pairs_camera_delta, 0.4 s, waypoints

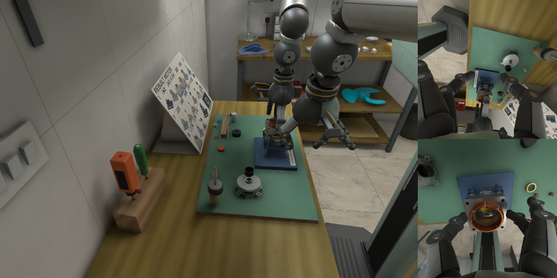R 228 -54 873, 3 81 58, 13 -58 80, 68, tips 0 -45 145, 23 78 145, 0 40 147, -23 78 145. L 227 12 626, 4 70 71, -100 4 2, 46, tips 0 33 145, 23 -102 129, 0 -31 147, -23 -103 129. Base. Camera 1459, -4 -82 -58

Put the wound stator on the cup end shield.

R: position x=+1 y=+4 z=+2 rotation rx=+0.6 ry=+0.6 rz=-0.9 grip=-15 thumb thumb_x=+0 thumb_y=+19 thumb_z=-3 index index_x=+0 index_y=+0 index_z=+0 middle middle_x=+0 middle_y=-28 middle_z=-6 ring ring_x=+0 ring_y=+0 ring_z=+0 | L: position x=+1 y=+0 z=+0 grip=+1 thumb thumb_x=+0 thumb_y=+0 thumb_z=+0 index index_x=+0 index_y=+0 index_z=+0 middle middle_x=+0 middle_y=+0 middle_z=+0 ring ring_x=+0 ring_y=+0 ring_z=+0 | base forward=+0 left=+0 turn_left=+0.0
